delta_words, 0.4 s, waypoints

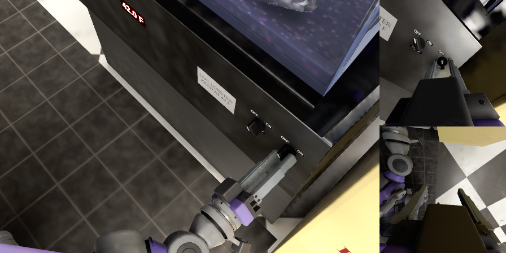R 47 525 -50, 0 100 0, 68 0 -74, 80. L 149 629 252, 73 0 68, 47 -72 -51, 31. Camera 1150, -2 89 45, 100 3 0

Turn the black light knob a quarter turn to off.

R right 0 L left 27 near 26 tipaway 0 open 49
